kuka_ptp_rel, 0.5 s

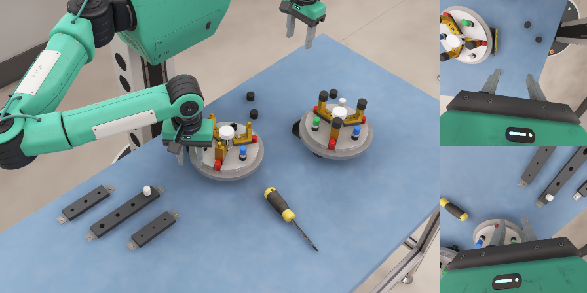R joints 82 60 -77 124 -90 97 -71, 471 -262 151, 1 1 -100, -70 -71 -1, 34. L joints 121 50 -102 132 -67 86 -10, 396 180 246, 0 -1 -100, -100 0 0, 56. Torso joints 626. Base. Camera 1135 -741 1116, -50 43 -75, 66 75 0

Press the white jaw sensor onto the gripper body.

R: PTP_REL {A1 -8.82, A2 16.92, A3 -2.48, A4 8.36, A5 -6.75, A6 -9.05, A7 -8.31}
L: PTP_REL {A1 -0.10, A2 -0.04, A3 -0.06, A4 -0.18, A5 -0.06, A6 0.00, A7 -0.15}
